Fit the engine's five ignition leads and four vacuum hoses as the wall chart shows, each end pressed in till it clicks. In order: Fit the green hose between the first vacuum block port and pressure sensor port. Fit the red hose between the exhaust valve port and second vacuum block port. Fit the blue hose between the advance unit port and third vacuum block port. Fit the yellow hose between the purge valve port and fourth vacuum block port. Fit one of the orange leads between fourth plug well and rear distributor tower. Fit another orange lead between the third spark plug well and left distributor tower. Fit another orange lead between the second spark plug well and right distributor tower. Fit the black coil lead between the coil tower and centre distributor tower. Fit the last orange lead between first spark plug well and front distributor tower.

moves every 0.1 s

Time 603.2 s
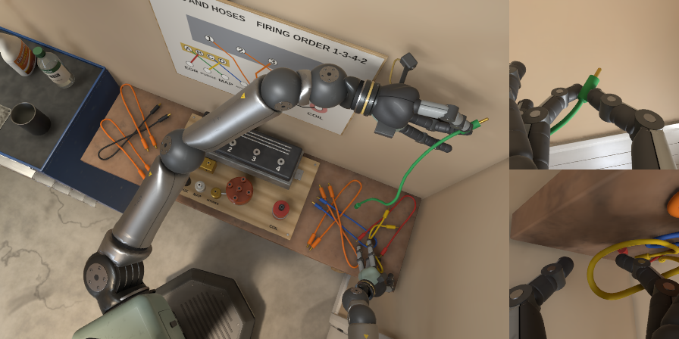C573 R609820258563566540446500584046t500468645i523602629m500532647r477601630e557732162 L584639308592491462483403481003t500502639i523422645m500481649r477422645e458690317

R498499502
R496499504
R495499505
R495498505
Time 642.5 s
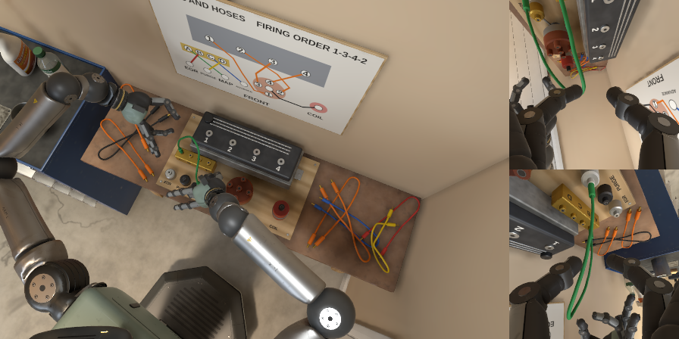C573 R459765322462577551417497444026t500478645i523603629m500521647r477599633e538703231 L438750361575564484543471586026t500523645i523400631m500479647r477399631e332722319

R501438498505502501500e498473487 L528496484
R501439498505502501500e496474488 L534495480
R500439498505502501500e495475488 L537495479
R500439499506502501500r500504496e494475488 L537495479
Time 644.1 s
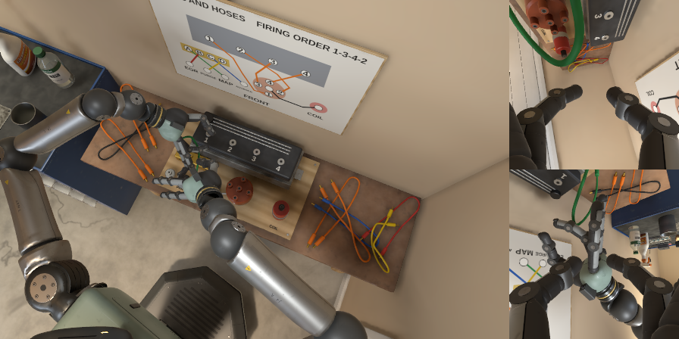C573 R459729321463564568414504450026t500478645i523603629m500521647r477599633e539690221 L464747347575564484543471586026t500523645i523400631m500479647r477399631e345721326

B503503484
Rr500504496 B505505468
B508508453
B510510442
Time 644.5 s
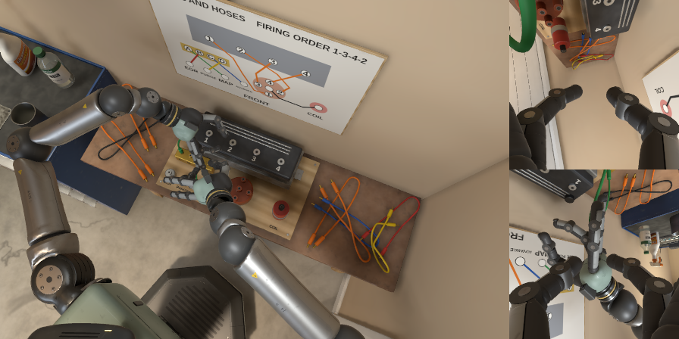C573 R469729320469564570410504457026t500478645i523603629m500521647r477598633e540690214 L476747345574564478550471582026t500523645i523400631m500479647r477399631e356721334

B511511434
Rr500504496 B511511432
B511511436
B510510443
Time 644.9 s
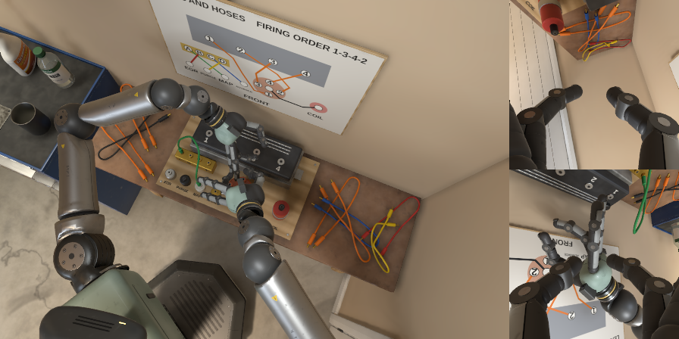C573 R492729315484564575403504476026t500478645i523603629m500521647r477598633e540690196 L504747338568564464565471570026t500523645i523400631m500479647r477399631e383721351

L499498498 B508508454
Rr500504496 B505505470
B502502486
hold
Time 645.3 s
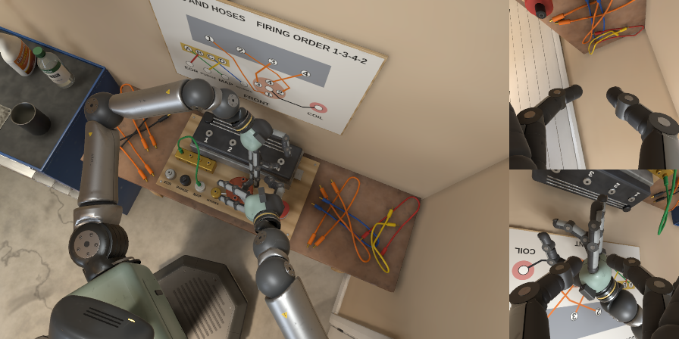C573 R503729310491564576401504485026t500478645i523603629m500521647r477598633e539690187 L517747332564564457572471563026t500523645i523400631m500479647r477399631e398721357

hold
Rr500504496
hold
hold
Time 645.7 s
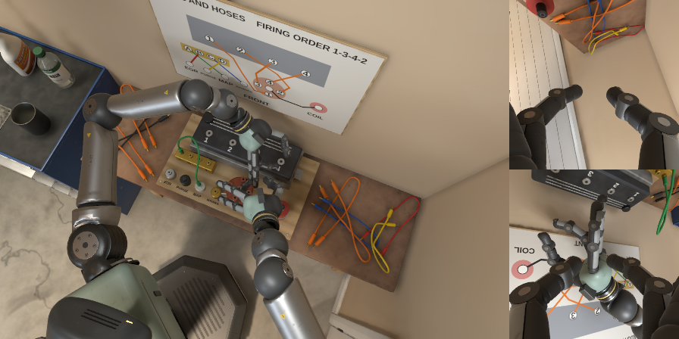C573 R502729310491564576401504485026t500478645i523603629m500521647r477597634e539690187 L517747331564564458572471563026t500523645i523400631m500479647r477399631e398721357

hold
hold
Rr500504496
hold
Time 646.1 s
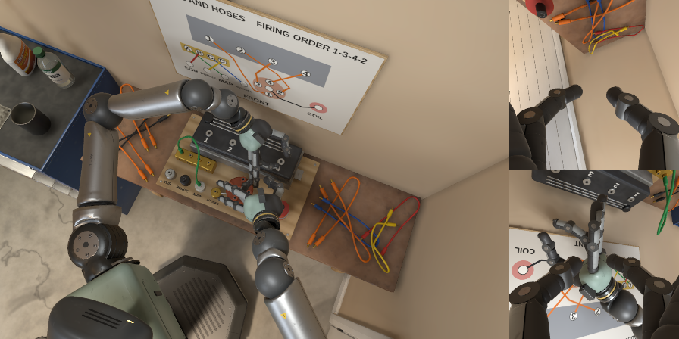C573 R502729310491564576401504485026t500478645i523603629m500521647r477597634e539690187 L517747332564564458572471563026t500523645i523400631m500479647r477399631e398721357

R501500498
R512507496499497495500
R524515493497493490500
R535522490496489485500r500504497
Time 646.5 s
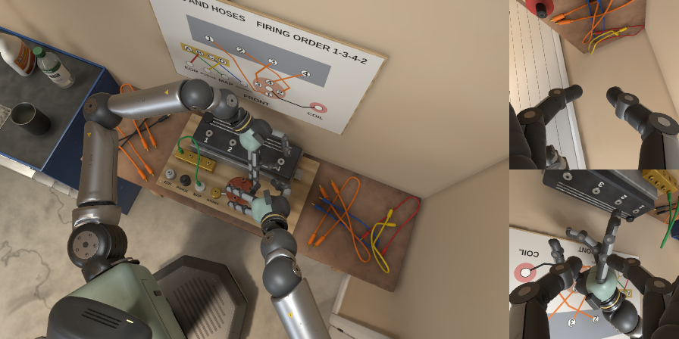C573 R509734308492567574403513478026t500478645i523603629m500521647r477597634e539691186 L517747332564564458572471563026t500523645i523400631m500479647r477399631e398721357

R543526489495486481500
R546529488493483477500
R547529488492480474500r500504496
R547530488490477473500e496493504
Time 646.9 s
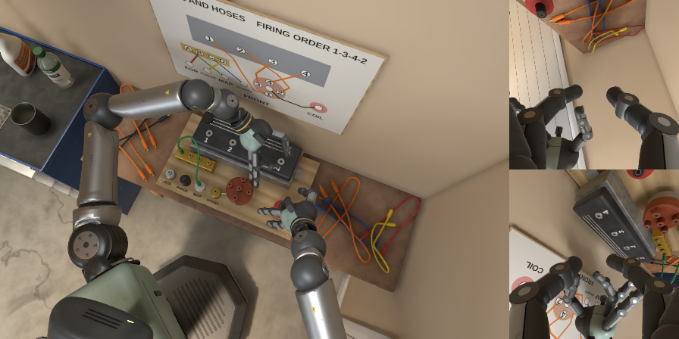C573 R530747304499576565423540451026t500478645i523603629m500521647r477600632e541692183 L517747332564564458572471563026t500523645i523400631m500479647r477399631e398721357

R548531488488475473500r500504497e494491509
R548530488488473473500e493492513
R548531488487471473500
R549530488486470475500
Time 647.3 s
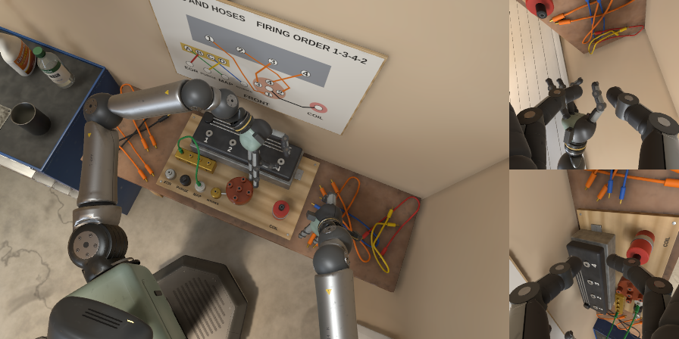C573 R551761299507586550469550419026t500478645i523603629m500521647r477603629e538689187 L517747332564564458572471563026t500523645i523400631m500479647r477399631e398721357

R548531488484469476500
R548531488484469478500
R547531489484469480500
R547532489484470483500e496517533
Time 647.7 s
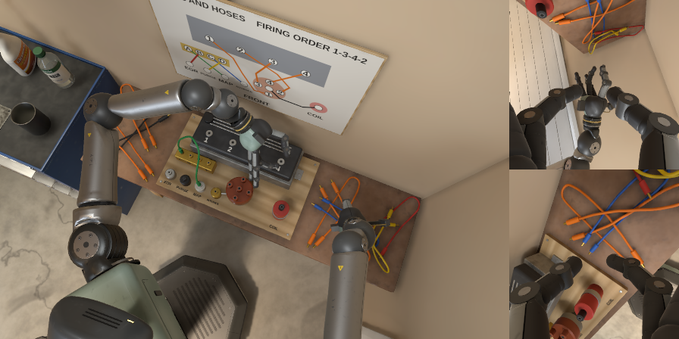C573 R572775294515593533523529407026t500478645i523603629m500521647r477603629e534689198 L517747332564564458572471563026t500523645i523400631m500479647r477399631e398721357

R547533489484471485500e501531533
R545535489485473487500e503540532
R543537489486476489500e500544532
R537538490489482492500e498546530
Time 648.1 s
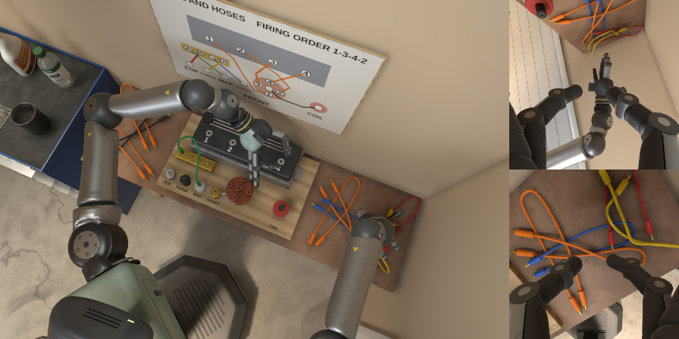C573 R592790290521596520559503420026t500478645i523603629m500521647r477603629e535703211 L517747332564564458572471563026t500523645i523400631m500479647r477399631e398721357

R527539492493488495500e497544525
R515537495497494497500
R504531497499498499500
R500519498
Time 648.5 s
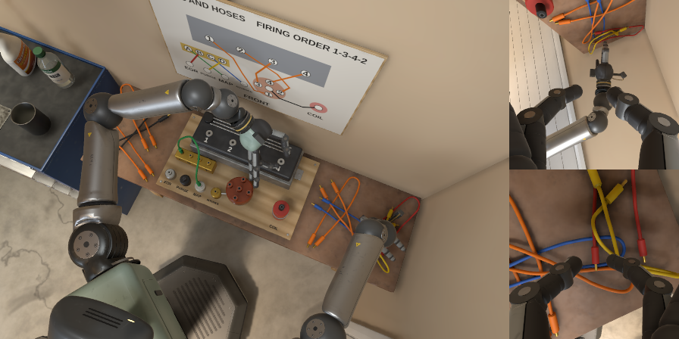C573 R598805288522596517566498425026t500478645i523603629m500521647r477603629e534717218 L517747332564564458572471563026t500523645i523400631m500479647r477399631e398721357

R498507498
R499500498
hold
R498500497t500501500m500498500
